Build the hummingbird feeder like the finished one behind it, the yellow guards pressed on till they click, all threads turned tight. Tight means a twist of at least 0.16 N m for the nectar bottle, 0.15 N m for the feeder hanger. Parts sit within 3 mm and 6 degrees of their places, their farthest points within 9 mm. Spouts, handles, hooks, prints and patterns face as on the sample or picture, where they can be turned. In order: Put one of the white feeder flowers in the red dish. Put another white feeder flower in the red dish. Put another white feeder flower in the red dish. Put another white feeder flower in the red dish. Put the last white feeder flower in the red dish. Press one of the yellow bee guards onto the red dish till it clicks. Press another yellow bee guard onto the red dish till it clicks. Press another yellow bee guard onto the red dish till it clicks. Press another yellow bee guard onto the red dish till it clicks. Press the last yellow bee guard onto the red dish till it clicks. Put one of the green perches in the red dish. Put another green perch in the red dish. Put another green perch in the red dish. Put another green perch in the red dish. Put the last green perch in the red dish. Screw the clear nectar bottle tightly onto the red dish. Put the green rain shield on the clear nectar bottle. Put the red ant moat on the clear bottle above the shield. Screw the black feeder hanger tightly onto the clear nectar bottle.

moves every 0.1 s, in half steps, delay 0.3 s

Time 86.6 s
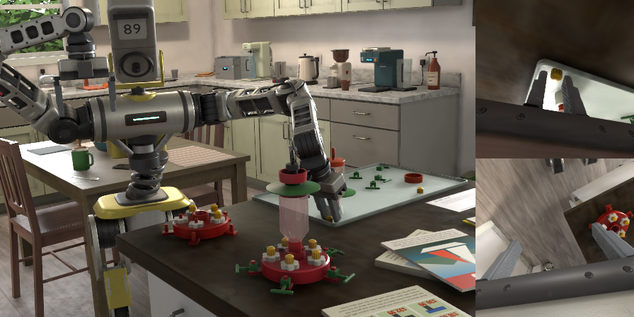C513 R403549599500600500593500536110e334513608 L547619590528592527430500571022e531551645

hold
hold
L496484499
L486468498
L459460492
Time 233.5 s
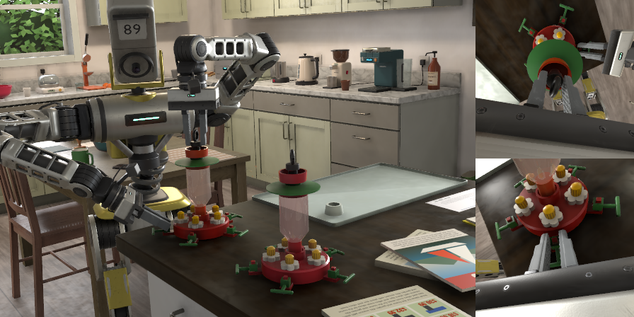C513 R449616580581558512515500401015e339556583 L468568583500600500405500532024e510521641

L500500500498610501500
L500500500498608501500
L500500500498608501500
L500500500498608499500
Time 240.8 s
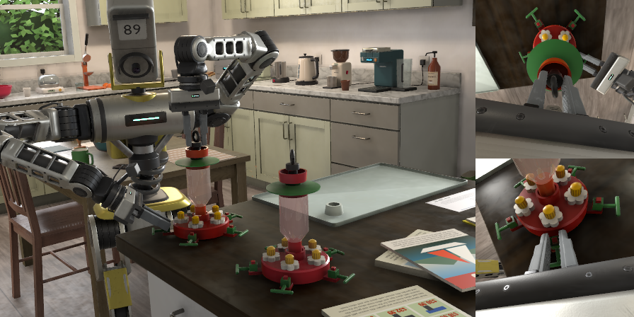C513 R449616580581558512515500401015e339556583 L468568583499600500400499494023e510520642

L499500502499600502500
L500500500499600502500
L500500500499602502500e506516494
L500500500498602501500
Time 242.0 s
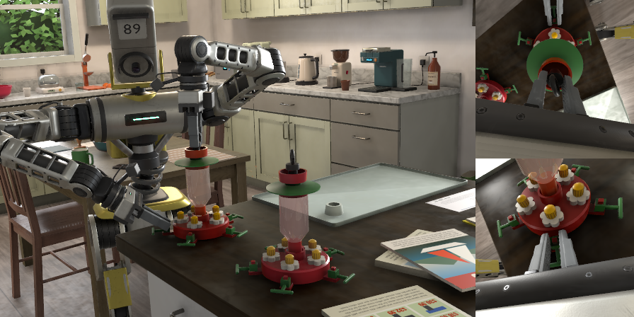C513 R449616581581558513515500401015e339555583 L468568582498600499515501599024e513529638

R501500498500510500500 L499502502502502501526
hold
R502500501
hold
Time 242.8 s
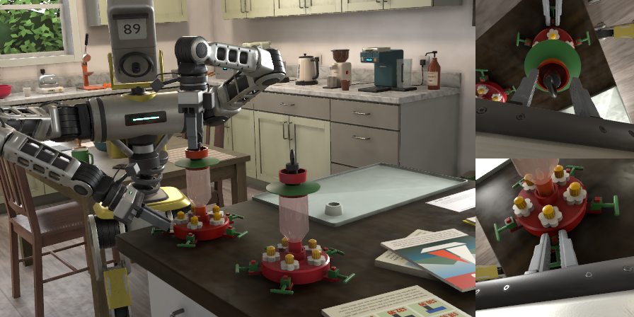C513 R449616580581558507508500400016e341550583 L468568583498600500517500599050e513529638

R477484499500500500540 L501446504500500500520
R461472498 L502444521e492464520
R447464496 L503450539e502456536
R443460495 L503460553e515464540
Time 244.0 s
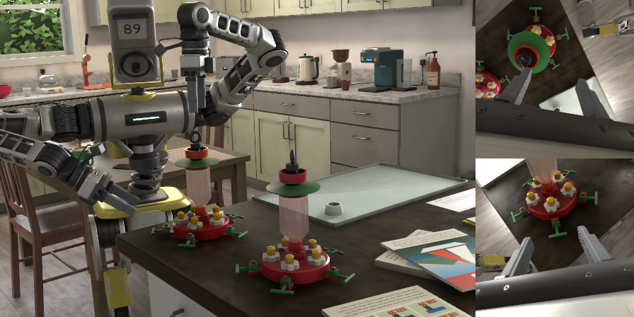C513 R430603579582557506508500400070e319552597 L469549598498600500516500599070e516517649

hold
hold
hold
hold
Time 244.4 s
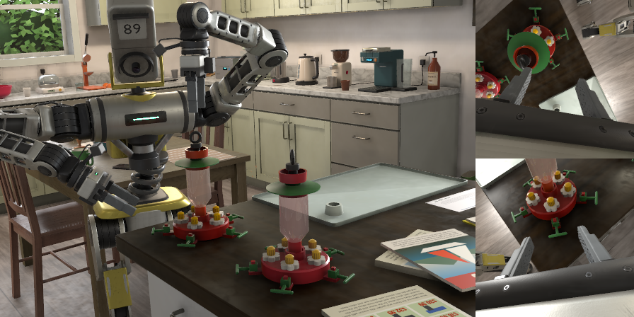C513 R431603579582557506508500400070e319552597 L469549598498600500516500599070e516517649

hold
hold
hold
hold
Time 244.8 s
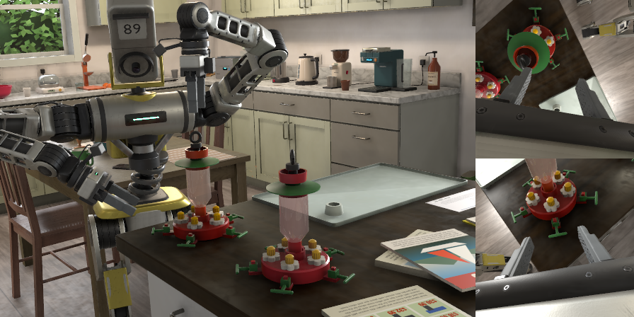C513 R431603579582557506508500400070e319552597 L469549598498600500516500599070e516517649

done
